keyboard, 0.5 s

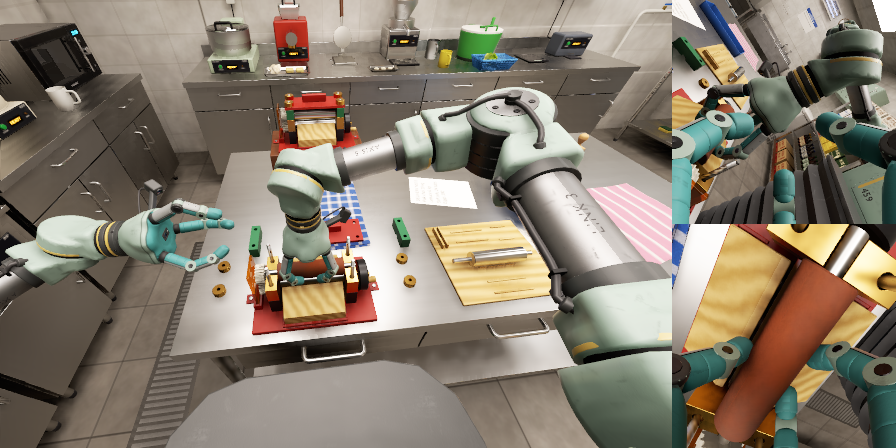R -54 470 328, 0 100 0, 12 0 -99, 41, tips 0 -35 147, 21 14 146, -21 14 146. L -199 334 320, 99 0 12, 0 -100 0, 53, tips 0 35 146, 30 -17 146, -30 -17 147. Base. Head -7 45. Camera 570, 0 71 71, 100 0 0

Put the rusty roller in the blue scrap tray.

R> r19 x30 thumb 0 17 -9 index -17 -10 -11 middle 17 -9 -12
